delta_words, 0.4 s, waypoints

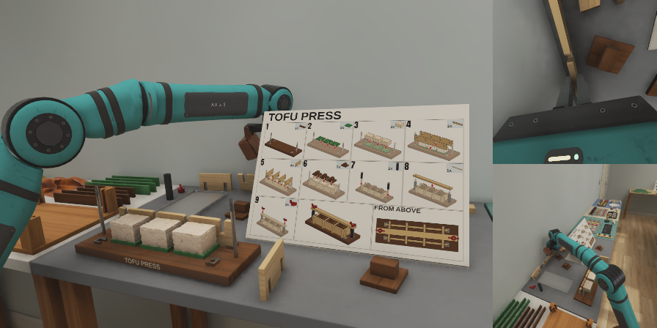R 89 269 1037, 10 97 24, -39 26 -88, 9. Base. Camera 1185, -2 22 98, 100 7 0

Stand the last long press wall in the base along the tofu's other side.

R left 139 up 74 near 44 tipnear 5 cw 1 tipleft 1 close 8 B500500500
